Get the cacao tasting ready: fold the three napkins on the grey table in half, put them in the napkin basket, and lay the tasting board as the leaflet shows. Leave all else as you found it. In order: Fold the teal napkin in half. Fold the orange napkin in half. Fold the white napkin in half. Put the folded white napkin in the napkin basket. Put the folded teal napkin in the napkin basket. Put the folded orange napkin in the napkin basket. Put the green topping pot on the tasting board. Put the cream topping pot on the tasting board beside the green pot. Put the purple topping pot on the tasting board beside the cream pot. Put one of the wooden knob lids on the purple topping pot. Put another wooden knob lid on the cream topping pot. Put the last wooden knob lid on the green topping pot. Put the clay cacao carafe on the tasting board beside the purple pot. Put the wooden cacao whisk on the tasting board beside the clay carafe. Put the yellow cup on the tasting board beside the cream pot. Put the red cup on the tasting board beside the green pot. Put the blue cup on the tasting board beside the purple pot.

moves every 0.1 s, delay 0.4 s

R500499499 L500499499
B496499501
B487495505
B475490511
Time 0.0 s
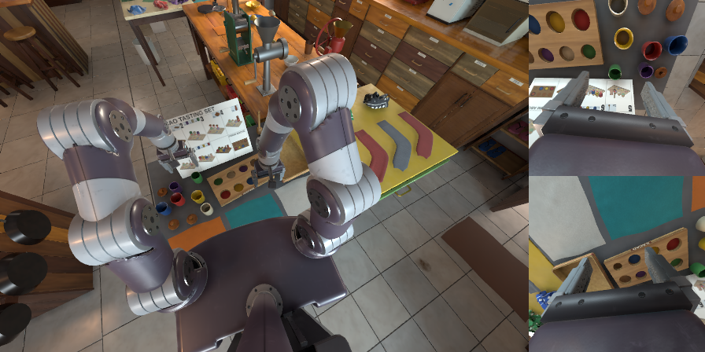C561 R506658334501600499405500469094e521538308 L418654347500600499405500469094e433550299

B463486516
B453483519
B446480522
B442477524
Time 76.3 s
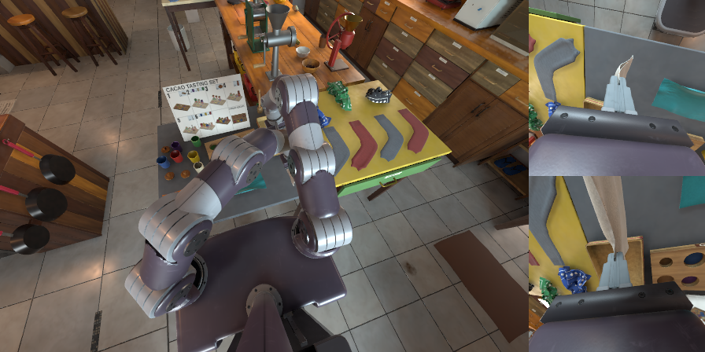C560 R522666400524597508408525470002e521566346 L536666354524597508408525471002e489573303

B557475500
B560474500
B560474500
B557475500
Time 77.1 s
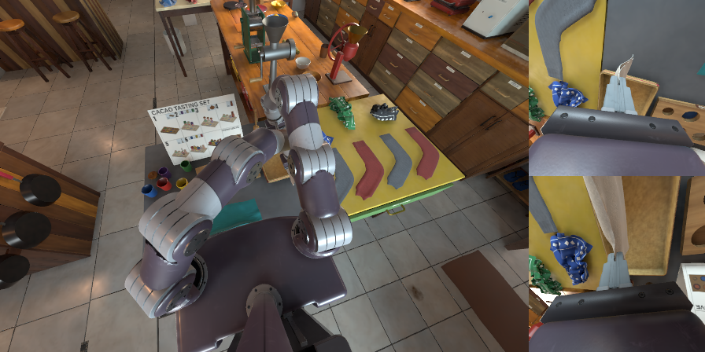C561 R522667399524597507408525470002e521565343 L536666353524597508408525470002e488573300

B516493500
hold
hold
hold
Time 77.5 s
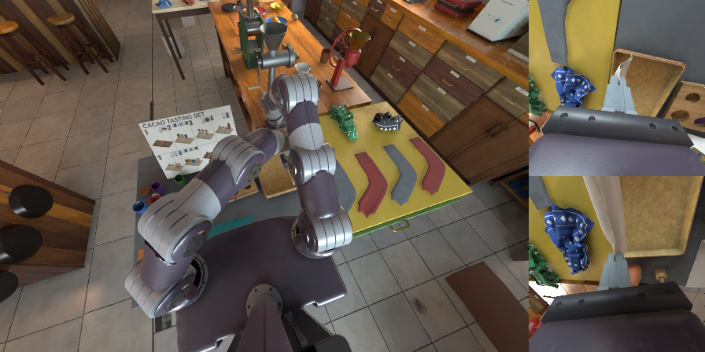C561 R521667398524597507408525470002e520565341 L536666352523597508408525470002e488572299

hold
hold
hold
hold
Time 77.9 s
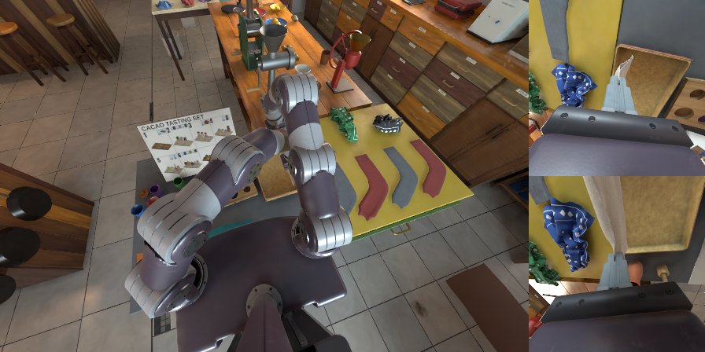C561 R522666399524597507408525470002e521565344 L536666353523597508408525470002e488573301

hold
hold
hold
hold
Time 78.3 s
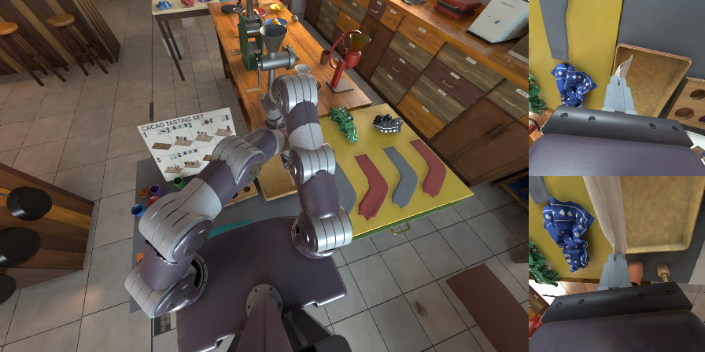C561 R522667399524597507408525470002e521565343 L536666353523597508408525470002e488573300

hold
L499499499
hold
hold
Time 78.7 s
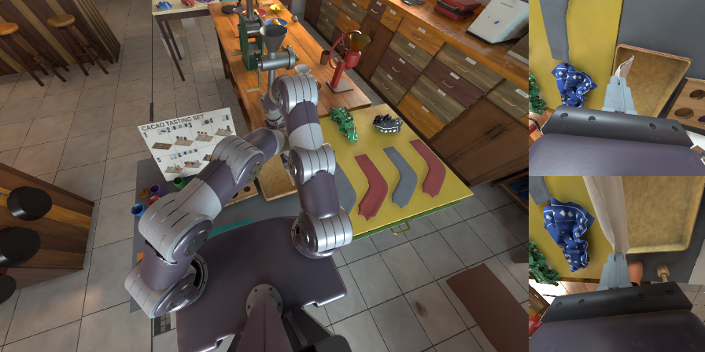C561 R522666399524597507408525470002e521565343 L536666353523597508408525470002e488573301

hold
hold
hold
hold
hold
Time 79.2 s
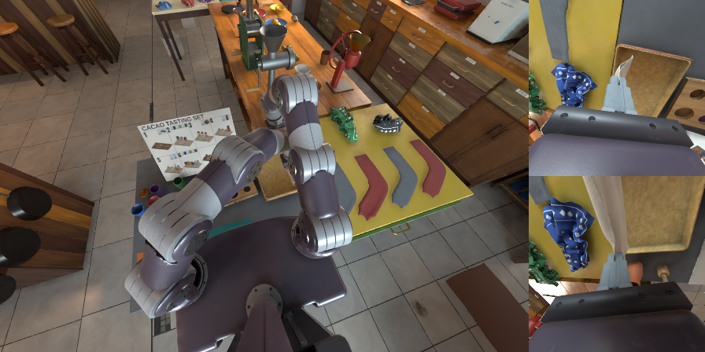C561 R522666399524597507408525470002e521565343 L536666353524597508408525470002e488573301

R500503499 L500503499
R501507500 L501507500
R503511501 L502512501500500499500
R503514501501500499500 L503514501
R503515501 L503515501501500498500
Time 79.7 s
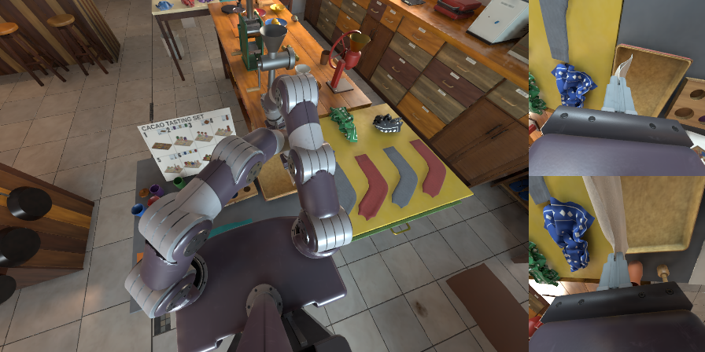C561 R522666399524597507408525470002e521566343 L536666353524597508408525470002e488573301

R502514500501500499500 L503515500
R500514499501500499500 L500515499501500498500
R497514498501500498500 L498514499
R494514498501500498500 L494514498501500498500
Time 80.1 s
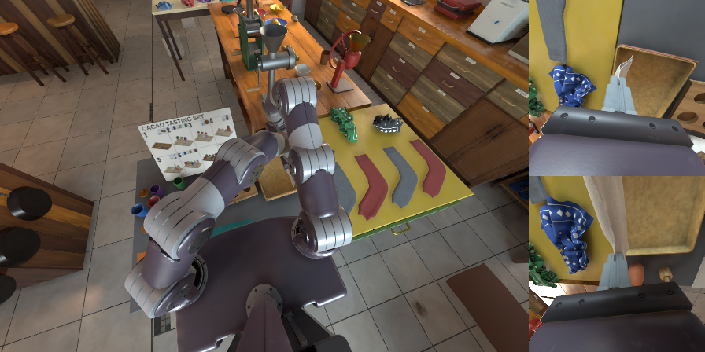C561 R523673400525597507408526470002e521570345 L538673354525597508408526470002e490578302

R492513497502500497500 L491513496501500497500
R489510496 L489511495501500497500
R487509494501500497500 L487509495501500497500
R487508494501500497500 L486508495501500497500
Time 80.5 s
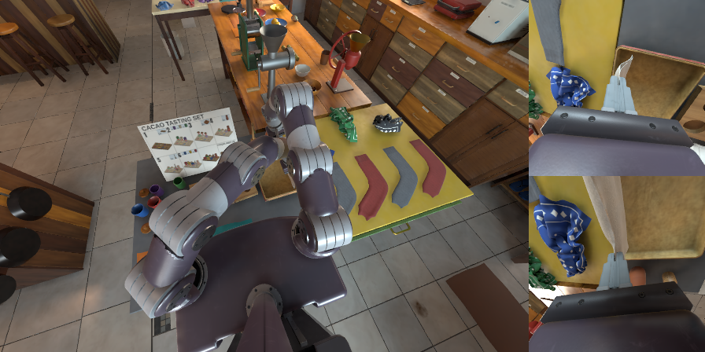C561 R523679400527596508409528470002e519575347 L538679354526596509408528471002e489582304

R486508495501500497500 L486508495
R487509495501500498500 L487509495501500498500
R487510495501499498500 L487510495501500497500
R488510495501499498500 L488510495501500497500
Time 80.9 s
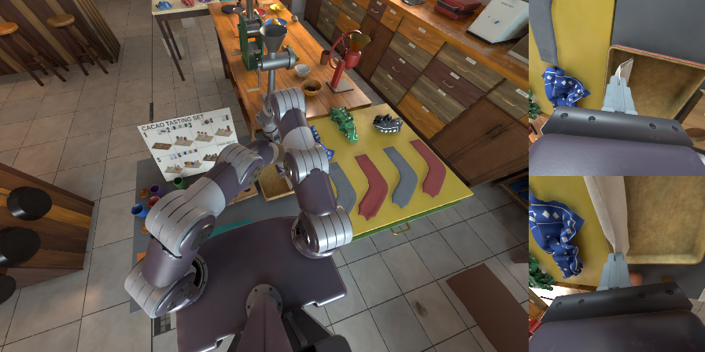C561 R518684398531594510410533471002e514578347 L532684352531594510410533471002e486582304

R488510495501500498500 L488511495
R489510496501500498500 L488511495500500498500
R489511495501500498500 L489511495501500497500
R488511495501500498500 L489511496
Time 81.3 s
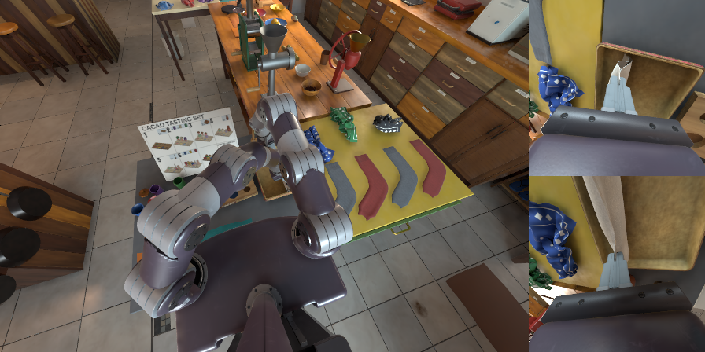C561 R513688397534593511411536471002e509583347 L528688351534593511411536472002e483584303

R488512495501500498500 L489511496501500498500
R489511496501500498500 L489511495
R490512495501500498500 L489511496501500498500
R489511496 L489512496
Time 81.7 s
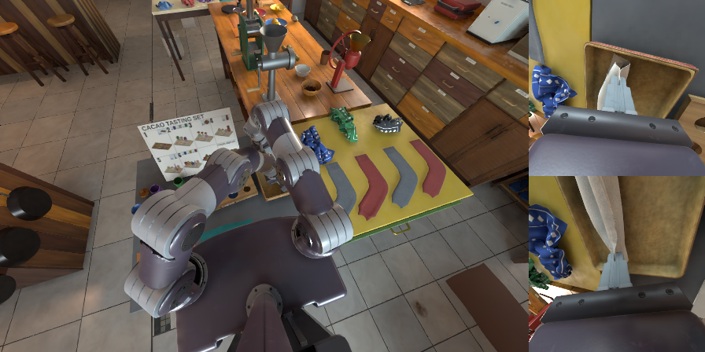C561 R509693395537592512412539472002e505588346 L523693349537592512412539472002e480588303

R489511496501499499500 L488512495501500498500
R489509495500500499500 L489510495
R490508495500500499500 L490507496
R493506496 L493505497500499499500
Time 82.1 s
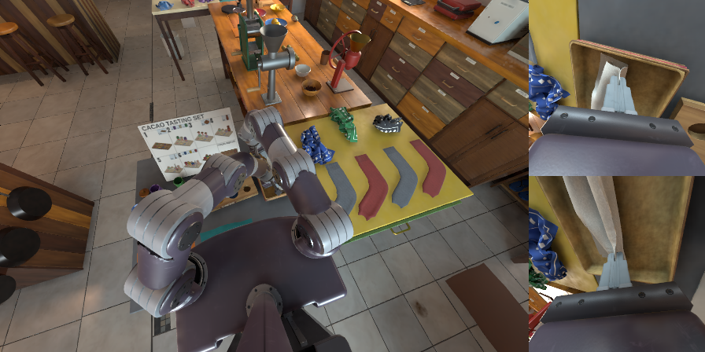C561 R504699394540591513413542472002e501594346 L519698348540591513413542472002e476592302

R495503498 L495504497
R497501498
L499500499
R500499499501500499500
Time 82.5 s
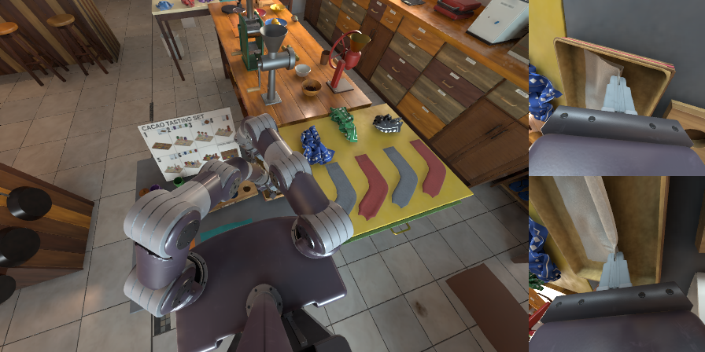C561 R500703392541590513414543472002e499599345 L515703347541590514414543473002e474595301

hold
hold
R497498499499500500513 L497498498500501500513
R494497499499500500517 L494497497500501500517
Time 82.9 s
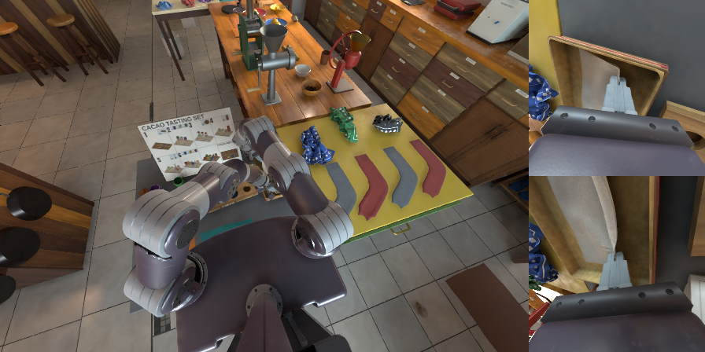C561 R499704392541590513414543472002e498599344 L514704346541590514414544472002e473596301

R492495498 L491495497
R491492496 L490492496
R491489496 L491490496
R492488496500500501505 L492489496500500501505
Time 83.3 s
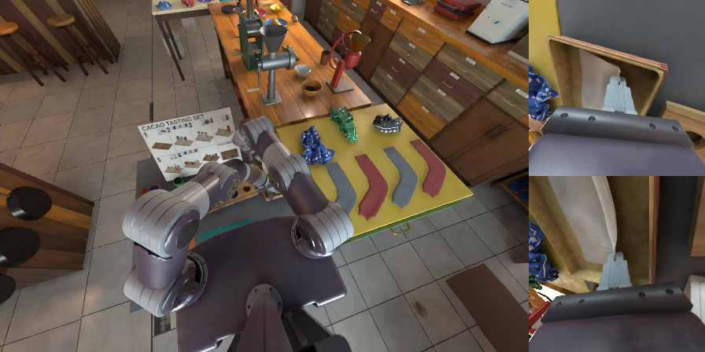C561 R498703392542590513414544472019e497600344 L513703346541590513414544473019e472595300

R494487497 L493488497499500502500
R495486498500500502500 L495487498
R495487497499500502500 L495487498499500502500
R495487497499501502506 L495487497499500503506
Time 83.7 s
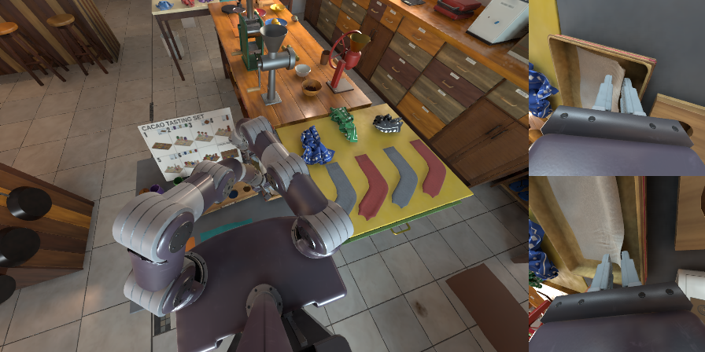C561 R494700391541590513414543472024e496597343 L509700345541590513414543473024e470591299

R497487498499501503500 L497486498499500503500
R498486499499500504503 L499486499499500503503
R499486499499500504500 L499486499499500504500
R499485499499500503503 L499487499499500504503
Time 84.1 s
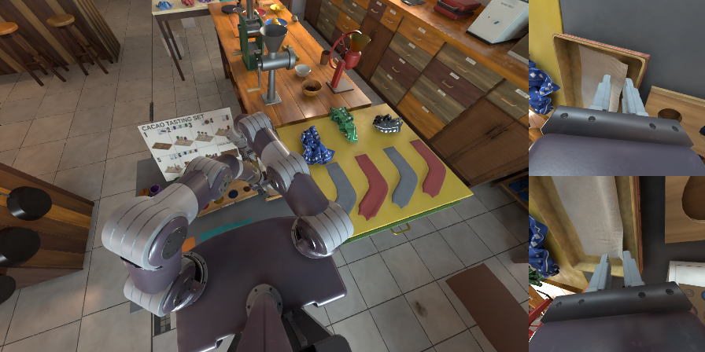C561 R492695390539591512413541472030e496592342 L507695344539591512413541472030e469585299

R499485499499500503500 L499487499499500503500
R499486498499500503503 L498486498499501503503
R499487498499500503500 L498487498499501504500
R499489498499500503500 L499489499499500503500
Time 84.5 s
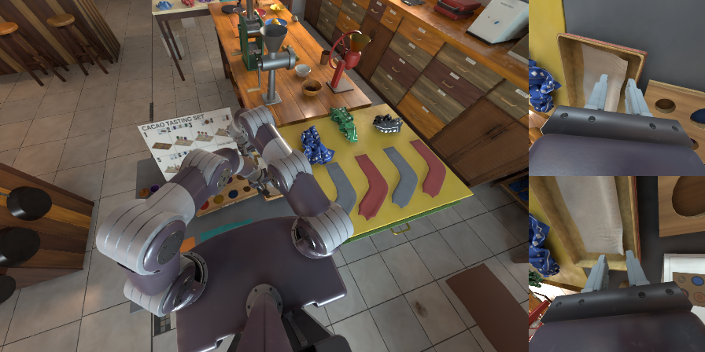C561 R491689390534594511411535472036e497586342 L506689344534593511411536471036e471579299

R499491499499500502500 L500492499499500502500
R500494499499500501500 L500494499
L500497498500500501500
hold
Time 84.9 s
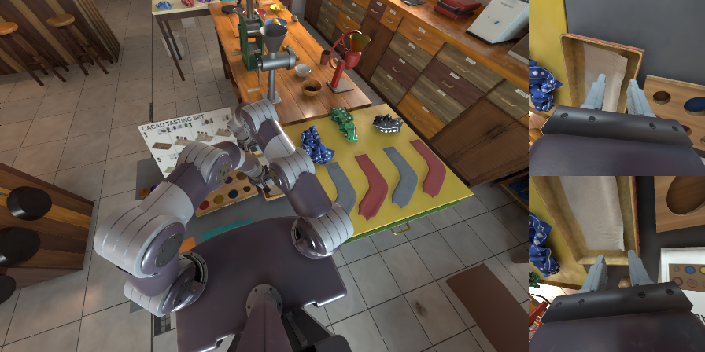C561 R491684390530595510410531471039e499580341 L505684344530595510409531472039e472574299

hold
hold
hold
hold
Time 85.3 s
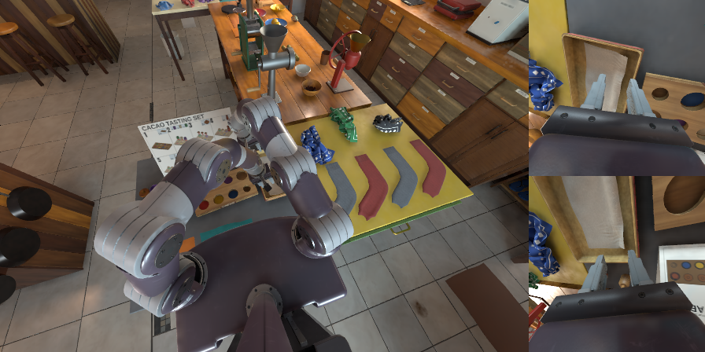C561 R491682390528596509409530471039e500579341 L505682344528595509409530472039e472572299

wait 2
B497500500
B488501500
B476502500
L501498496 B463504500
B452505500
L500498496 B444505500
